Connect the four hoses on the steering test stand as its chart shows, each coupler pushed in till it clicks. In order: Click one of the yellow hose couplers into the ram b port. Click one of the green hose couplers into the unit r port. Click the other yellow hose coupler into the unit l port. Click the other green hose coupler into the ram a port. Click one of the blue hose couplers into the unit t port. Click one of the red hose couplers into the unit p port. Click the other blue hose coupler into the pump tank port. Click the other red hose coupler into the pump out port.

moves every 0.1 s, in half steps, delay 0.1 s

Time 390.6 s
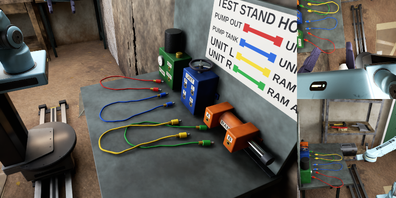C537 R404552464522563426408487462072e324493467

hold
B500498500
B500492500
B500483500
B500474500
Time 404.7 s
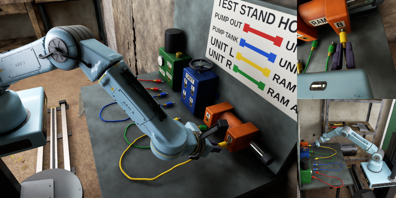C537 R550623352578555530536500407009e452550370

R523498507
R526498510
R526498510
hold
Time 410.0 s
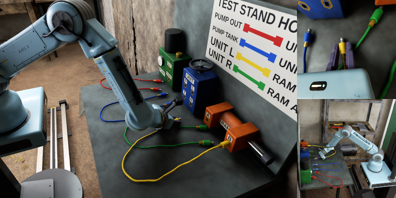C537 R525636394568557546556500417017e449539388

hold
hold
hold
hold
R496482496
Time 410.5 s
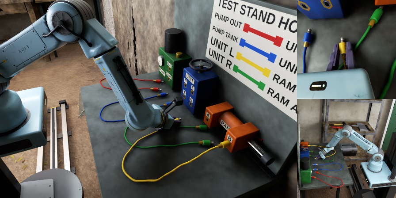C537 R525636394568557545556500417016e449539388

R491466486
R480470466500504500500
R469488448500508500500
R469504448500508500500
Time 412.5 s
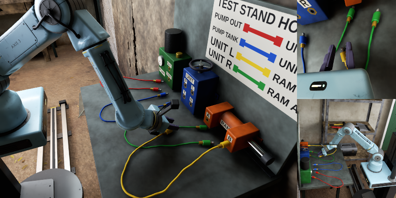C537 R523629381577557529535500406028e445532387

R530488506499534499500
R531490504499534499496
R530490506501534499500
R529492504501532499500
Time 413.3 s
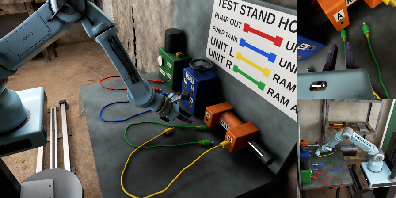C537 R534625383583555494492500400023e445534409

R501500501
hold
R503504500
R511514502
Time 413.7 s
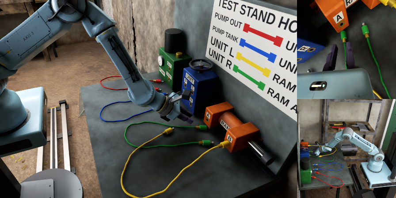C537 R535625383583555492491500400023e445534409

R521526503e517528499
R526534504500502500500e521536500
R524536503e521538503
R519534503e519534503
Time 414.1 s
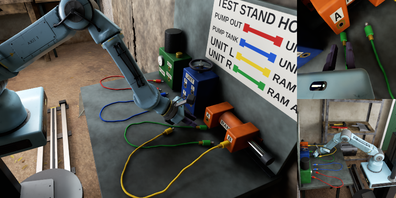C537 R539631384583555492490500401023e449540409

R511530499e516530501
R507518498e508518500
R503508500e503508500
Re501504499
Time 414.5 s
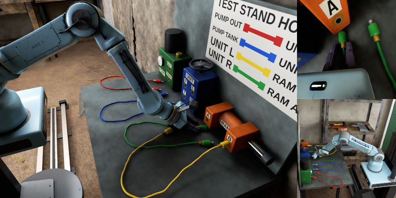C537 R542636384583555491490500401023e452545410

R501502501500500500477
hold
hold
hold
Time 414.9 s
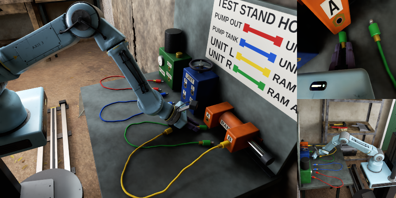C537 R542636384583555492490500401010e452546410

hold
hold
hold
hold
R477494501
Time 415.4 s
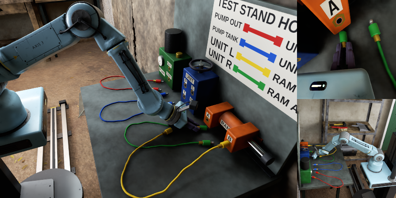C537 R542636384583555492490500401009e452546410

R456482503
R446466505499496499500
R445462507500490500500
R454472520500480500500
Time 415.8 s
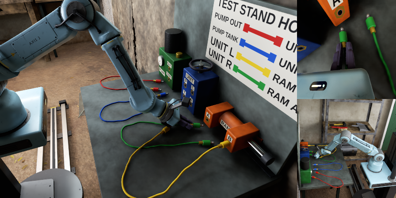C537 R534632385583555492491500400009e448539411

R468486535500470500500e486468468
R477496546500464500500e491478465
R481494550500462500500e493484469
R484496550501464501500
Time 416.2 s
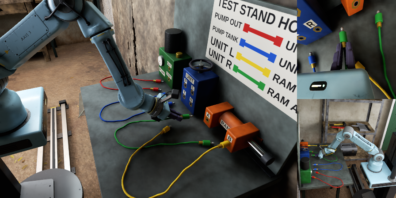C537 R526628392583555509511499401009e444532406

R488496543501466501500
R497498533500476500500
R507498525500488500500
R506500514
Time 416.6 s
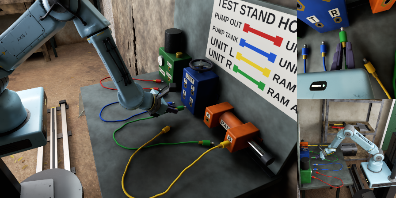C537 R523627401579555528534500406009e443530402

hold
hold
R510500501
R520498502
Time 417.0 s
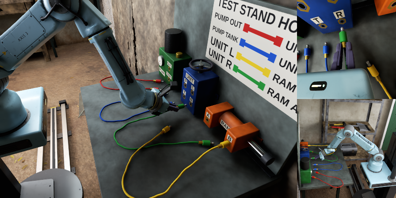C537 R524627403578555530536500407009e444530402

R523498505
R519498506
R517500508
R516500506
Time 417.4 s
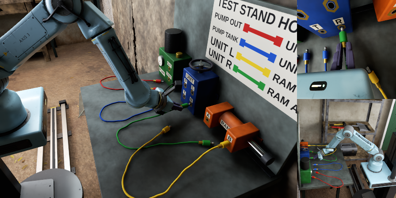C537 R528627404578555529535500407009e445532403

R519500506
R523500507
R523500507
R527500509
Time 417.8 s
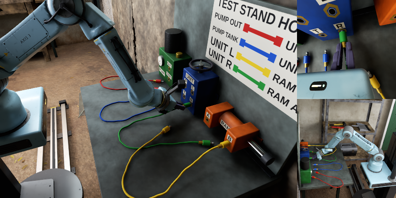C537 R530627405577556530536500407009e445533403

R524500509
R519498506
hold
hold
R507498501
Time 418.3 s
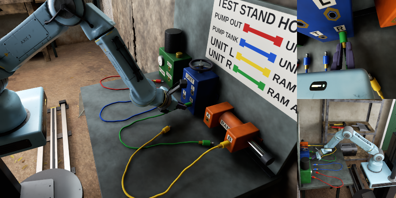C537 R532627405577557530536500407009e446534403

R499498499
R497498497
hold
hold
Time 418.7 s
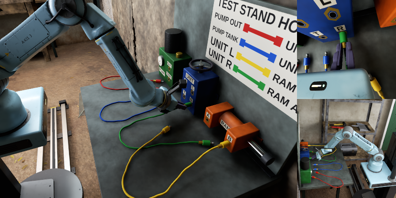C537 R532627405578556530536500407009e446533404

R496498496501500499513
hold
hold
hold
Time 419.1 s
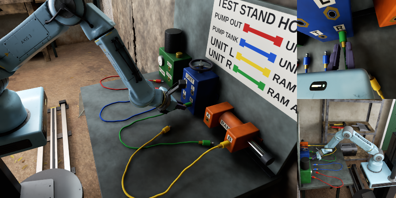C537 R531627405578555530536500407021e446533403

hold
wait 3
R485484492
R469468480
R451466458499492501500
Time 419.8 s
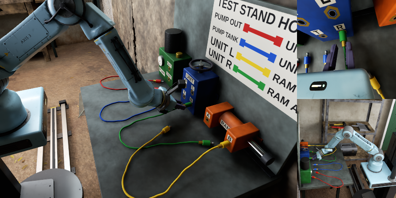C537 R530626404578555530536500407022e445532403

R442478442497482503500
R440496426499476501500
R444510419500470503500
R447518416499468504500
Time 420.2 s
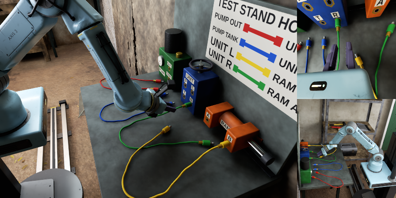C537 R518621392574556538546499411022e440525392

R448520420499470504500
R459516438500478503500
R473510459499484501500
R485506481
